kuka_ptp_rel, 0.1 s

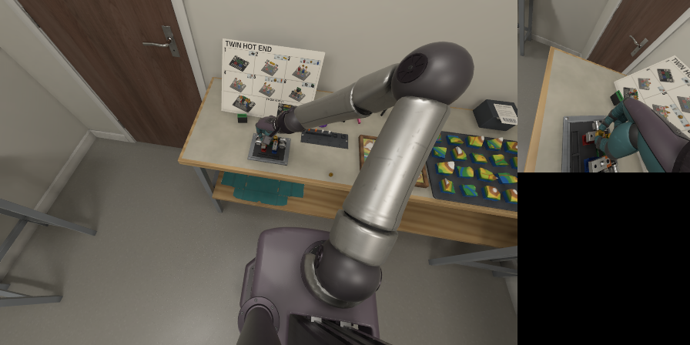R joints 13 50 36 106 35 2 -82, 523 214 87, 1 2 -100, 61 79 3, 2, tips 15 34 124, 16 58 126, 7 45 63, -10 43 56, -22 42 51. Torso joints 775. Base. Camera 6 163 791, 46 7 -88, 14 -99 0

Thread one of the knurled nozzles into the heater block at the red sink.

PTP_REL {A1 -0.13, A2 -0.06, A3 0.01, A4 0.18, A5 0.30, A6 -0.69, A7 0.57}
GRIP(0.0)
